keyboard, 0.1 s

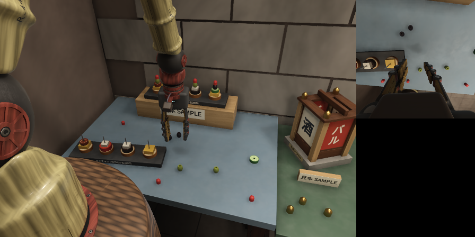R -36 569 707, -1 100 1, 99 1 -16, 50. Base. Camera 685, -3 58 81, 100 5 0

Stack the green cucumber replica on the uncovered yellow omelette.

> d24 f4 s2
